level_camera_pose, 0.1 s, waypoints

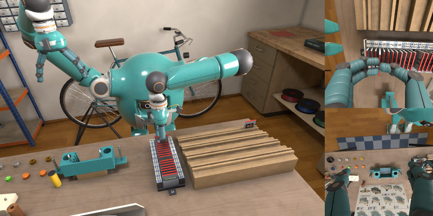R -359 273 648, 0 100 0, 99 0 17, 126, tips 0 -75 146, 12 74 147, -12 74 147. L -36 524 586, 0 100 0, 16 0 -99, 0, tips 0 8 128, 12 -7 130, -12 -7 130. Base. Camera 598, -3 55 83, 100 6 0
R410568412500600500599500517126t500500500i500500500m500500500 L491631397500600500516500401000t500500500i500500500m500500500 B500500500

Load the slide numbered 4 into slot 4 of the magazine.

L491633396499600500516500401000t500490493i500509495m500507495
